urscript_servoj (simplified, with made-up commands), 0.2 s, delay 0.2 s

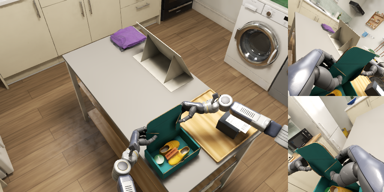R joints 45 48 -68 66 116 -47 0, 600 -83 175, -12 94 -31, 99 13 0, 17, tips 15 32 123, 21 64 125, 4 64 125, -13 60 122, -28 63 109. L joints 43 53 -76 65 126 -43 -3, 603 63 176, -15 -94 -31, -99 15 0, 17, tips 15 -31 123, 21 -62 125, 4 -64 125, -12 -60 121, -27 -62 109. Torso joints 604. Base. Camera 162 429 1111, 53 -38 -76, -59 -81 0
right: servoj([0.7875, 0.8370, -1.1896, 1.1480, 2.0188, -0.8282, 0.0045])
right: rq_move(211)
right: set_thumb([0.015, 0.032, 0.123])
right: set_index([0.021, 0.064, 0.125])
right: set_middle([0.004, 0.064, 0.125])
right: set_ring([-0.013, 0.060, 0.122])
right: set_little([-0.028, 0.063, 0.109])
left: servoj([0.7580, 0.9300, -1.3308, 1.1262, 2.1927, -0.7426, -0.0495])
left: rq_move(210)
left: set_thumb([0.015, -0.031, 0.123])
left: set_index([0.021, -0.062, 0.125])
left: set_middle([0.004, -0.064, 0.125])
left: set_ring([-0.012, -0.060, 0.121])
left: set_little([-0.027, -0.062, 0.109])
set_torso([0.604])
set_base([0.000, 0.000, 0.0000])

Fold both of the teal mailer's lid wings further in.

right: servoj([0.7796, 0.8358, -1.1885, 1.1475, 2.0161, -0.8192, 0.0053])
right: rq_move(255)
right: set_thumb([0.016, 0.041, 0.121])
right: set_index([0.021, 0.058, 0.124])
right: set_middle([0.004, 0.060, 0.124])
right: set_ring([-0.013, 0.059, 0.121])
right: set_little([-0.028, 0.061, 0.109])
left: servoj([0.7495, 0.9291, -1.3307, 1.1261, 2.1894, -0.7344, -0.0464])
left: rq_move(250)
left: set_thumb([0.016, -0.041, 0.121])
left: set_index([0.021, -0.055, 0.123])
left: set_middle([0.004, -0.060, 0.124])
left: set_ring([-0.012, -0.059, 0.121])
left: set_little([-0.028, -0.060, 0.109])
